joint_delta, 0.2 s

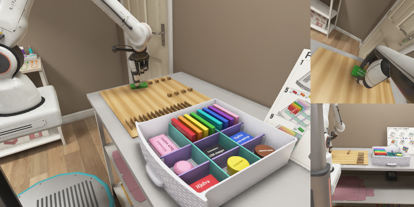R joints 5 26 111 37 57 -132, 574 97 41, 0 1 -100, 27 96 1, 19, tips 21 38 177, 23 95 178, 8 62 106, -14 57 94, -30 56 84. Torso joints 482. Base. Camera 214 -832 406, 40 80 -45, 88 -47 -5

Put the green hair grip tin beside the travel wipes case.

R500501502503497498496t501504499i500496499m501499499r500500499l500501500
